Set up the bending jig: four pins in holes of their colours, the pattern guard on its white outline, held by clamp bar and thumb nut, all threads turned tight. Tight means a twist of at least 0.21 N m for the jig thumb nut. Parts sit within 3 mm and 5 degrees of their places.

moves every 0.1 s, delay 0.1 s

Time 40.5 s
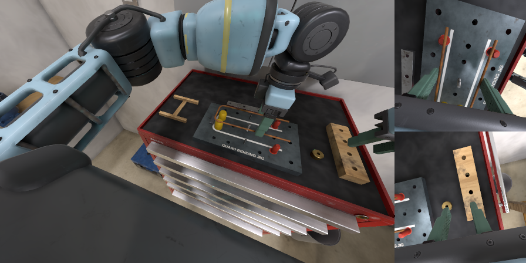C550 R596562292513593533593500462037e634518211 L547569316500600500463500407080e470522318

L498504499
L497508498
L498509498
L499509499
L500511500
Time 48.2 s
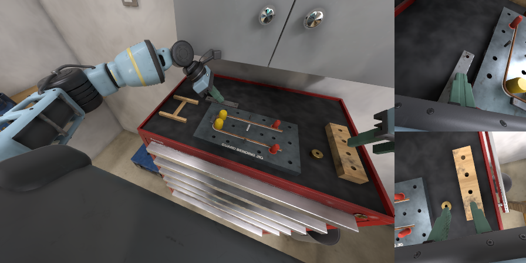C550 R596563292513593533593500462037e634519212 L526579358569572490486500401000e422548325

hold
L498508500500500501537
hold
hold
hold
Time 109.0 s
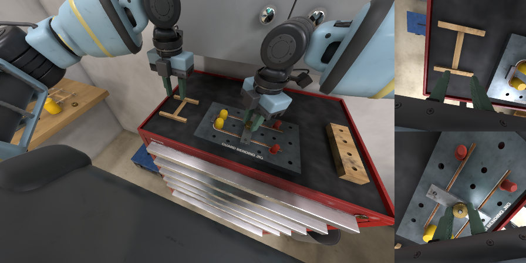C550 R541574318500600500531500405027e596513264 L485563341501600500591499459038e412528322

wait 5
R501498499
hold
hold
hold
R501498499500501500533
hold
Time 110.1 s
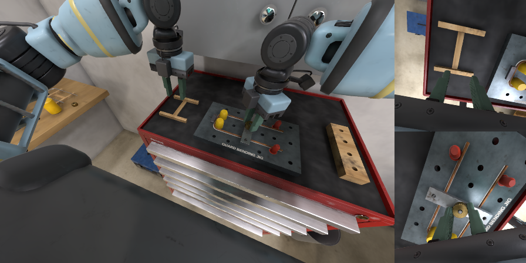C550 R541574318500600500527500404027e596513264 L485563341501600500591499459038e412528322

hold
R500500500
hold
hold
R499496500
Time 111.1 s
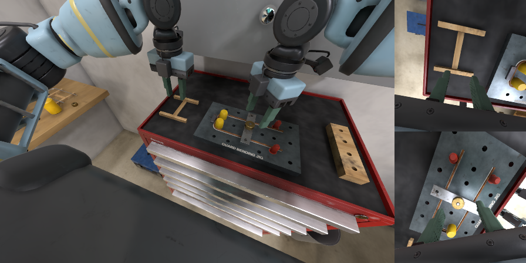C550 R542562316500600500526500403060e596508261 L485563341501600500591499459038e412528322

R519477474
R514485480
R507492489
R502497496
hold
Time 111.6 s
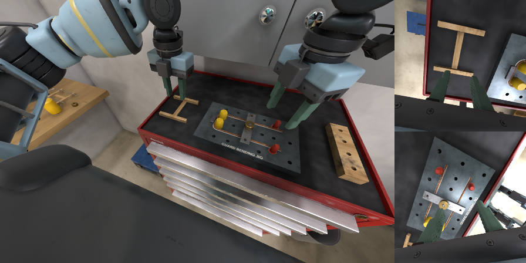C550 R549552306500600500526500404060e604502252 L485563342501600500591499459038e412528322

hold
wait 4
R500501500
hold
hold
hold
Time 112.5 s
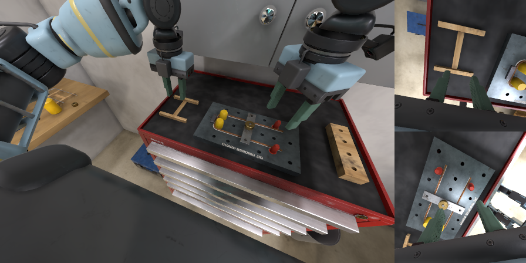C550 R549553306500600500526500403060e604502252 L485563342501600500591499459038e412528322

hold
hold
hold
hold
hold
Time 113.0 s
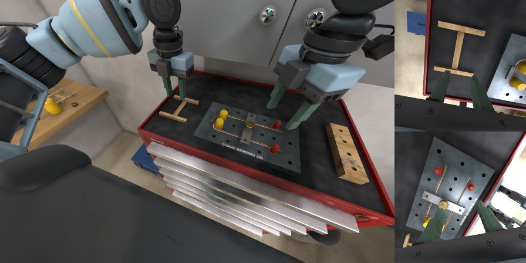C550 R549553306500600500526500403060e604502252 L485563342501600500591499459038e412528322

hold
hold
hold
hold
hold
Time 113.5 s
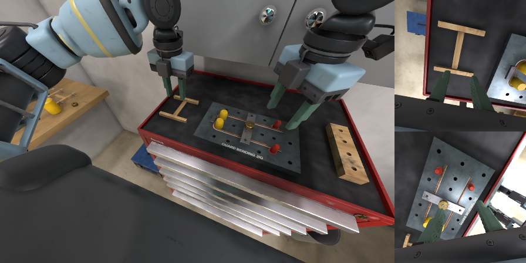C550 R549553306500600500526500403060e604502252 L485563342501600500591499459038e412528322

done
